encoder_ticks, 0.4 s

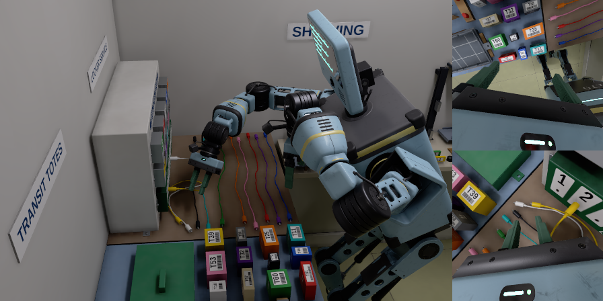R joints 118 28 -92 88 84 -50 9, 635 -29 109, 37 48 -79, 80 -60 1, 32. L joints 149 49 -76 118 126 -110 49, 356 214 334, 0 0 -100, -48 -88 1, 110. Torso joints 381. Base. Camera 626 1227 1056, -6 -84 -53, -100 8 -1
3393,2363,1000,3044,2999,1476,2147,32,3739,2607,1179,3387,3485,791,2608,110,381,0,0,2048

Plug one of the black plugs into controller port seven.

3331,2306,1054,2895,3164,1421,1778,32,3739,2608,1179,3387,3485,791,2608,110,381,0,0,2048
